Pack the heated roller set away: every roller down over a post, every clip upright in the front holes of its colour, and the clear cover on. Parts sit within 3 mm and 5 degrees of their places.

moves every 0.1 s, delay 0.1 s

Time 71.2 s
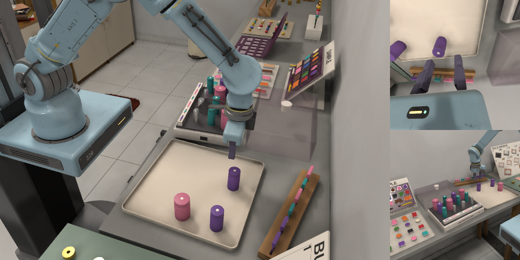C537 R527635408500600500526500597041e465529411

R502517488
hold
hold
hold
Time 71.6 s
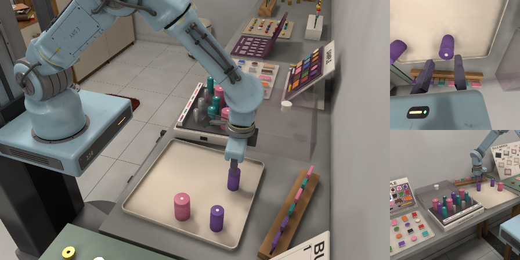C537 R527641403500600500526500597041e467534406

R500507500
R500515500500500499500
R500521500
R500522500500500500460
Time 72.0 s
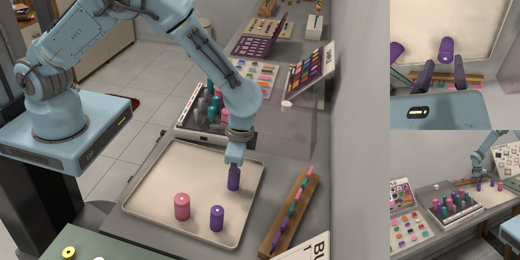C537 R527646403501600500526500597041e469536406

R500514499
R499506499
R499501499
hold
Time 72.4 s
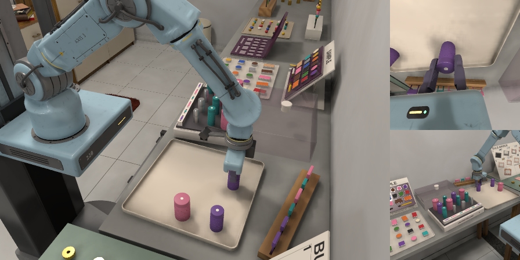C537 R527651403501600500526500597030e471539405

hold
hold
hold
R500483501
R500464503
